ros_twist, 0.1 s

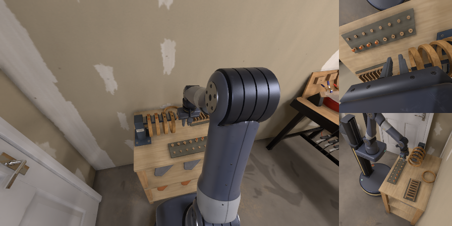R 491 -37 170, 10 1 -99, -5 100 1, 19. Base. Head -10 43. Camera 22 139 711, 72 -12 -68, -17 -99 0

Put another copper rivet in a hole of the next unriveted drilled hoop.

twist: {linear: {x: -0.056, y: -0.173, z: -0.142}, angular: {x: -0.02, y: 0.23, z: 0.01}}
gripper: {position: 0.019}
cmd_vel: {linear: {x: 0.000, y: 0.000}, angular: {z: 0.00}}
head: {pan: 0.00, tilt: 0.00}
